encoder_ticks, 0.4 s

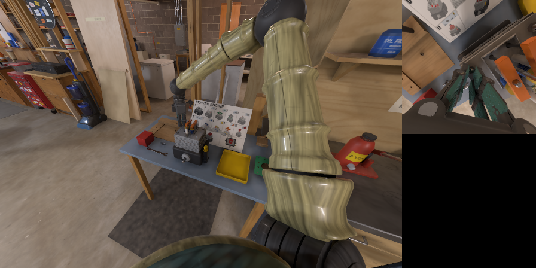R joints 139 28 18 95 -42 -55 -50, 788 -321 215, 1 -1 -100, -96 29 -1, 12. Torso joints 602. Base. Head -32 38. Camera 123 -46 683, 67 -42 -62, -53 -85 0
3632,2368,2255,3135,1570,1422,1482,12,602,0,0,2048,1683,2480

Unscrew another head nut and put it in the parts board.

3630,2365,2253,3132,1574,1422,1506,27,602,0,0,2048,1685,2480
